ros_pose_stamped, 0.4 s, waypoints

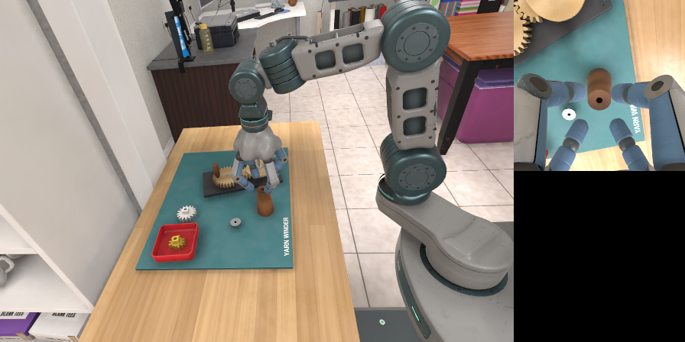R 480 -181 119, 0 0 -100, -50 86 0, 47, tips 0 -34 157, 31 0 156, 0 31 156, -33 0 156. Base. Camera 414 386 607, 10 -78 -62, -99 -5 -10
pose: {position: {x: 0.4799, y: -0.1814, z: 0.1191}, orientation: {x: 0.261, y: -0.965, z: 0.000, w: 0.000}}
gripper: {position: 0.0469}
thumb: {thumb_x: 0.0000, thumb_y: -0.0344, thumb_z: 0.1566}
index: {index_x: 0.0314, index_y: 0.0000, index_z: 0.1564}
middle: {middle_x: 0.0000, middle_y: 0.0315, middle_z: 0.1564}
ring: {ring_x: -0.0328, ring_y: 0.0000, ring_z: 0.1563}
base: {forward: 0.0000, left: 0.0000, turn_left: 0.000}

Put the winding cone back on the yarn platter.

pose: {position: {x: 0.4800, y: -0.1820, z: 0.1144}, orientation: {x: 0.260, y: -0.966, z: -0.001, w: 0.000}}
gripper: {position: 0.0515}
thumb: {thumb_x: 0.0000, thumb_y: -0.0353, thumb_z: 0.1575}
index: {index_x: 0.0352, index_y: 0.0000, index_z: 0.1573}
middle: {middle_x: 0.0000, middle_y: 0.0353, middle_z: 0.1573}
ring: {ring_x: -0.0357, ring_y: 0.0000, ring_z: 0.1572}
